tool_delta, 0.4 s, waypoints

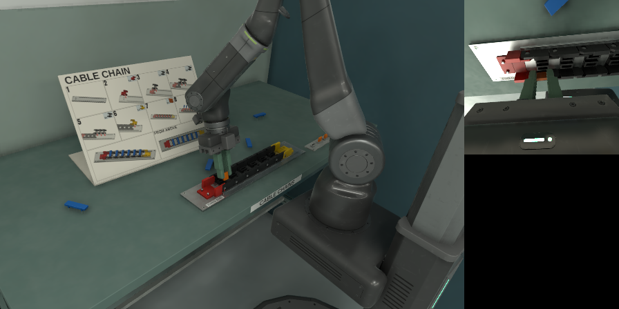R 20 544 803, 20 96 -19, 69 0 72, 17. Base. Camera 593, 4 52 86, 100 -8 0

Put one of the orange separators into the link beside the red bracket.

R502500506500500500483 B500500500
